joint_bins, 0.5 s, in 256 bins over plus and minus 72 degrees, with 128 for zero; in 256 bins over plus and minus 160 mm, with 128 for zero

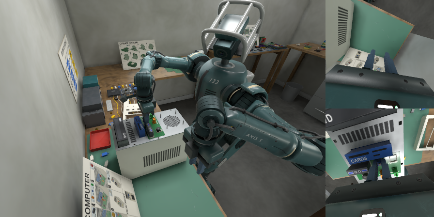R joints 106 -2 -91 66 -75 95 69, 472 75 264, 0 0 -100, 1 -100 0, 12. L joints 126 71 -101 99 106 -111 39, 400 390 326, 0 0 -100, -14 99 0, 27. Torso joints 340. Base. Camera 607 616 759, -30 -74 -60, -93 36 2

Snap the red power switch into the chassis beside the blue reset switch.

129 128 129 127 129 130 127 63 128 128 128 128 128 128 128 62 128 128 128 128
